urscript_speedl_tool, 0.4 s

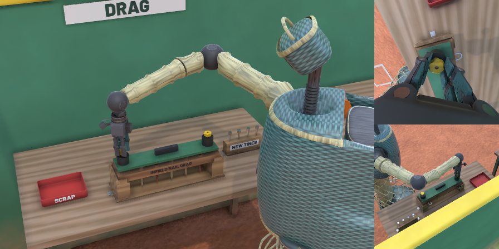R -283 1136 1718, 1 100 0, 18 0 98, 31. Camera 2116, 0 51 86, 100 0 0

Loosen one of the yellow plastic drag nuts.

speedl(in_tool([-0.001, 0.000, -0.001, -0.01, 0.01, 0.42]), a=5)
rq_move(149)
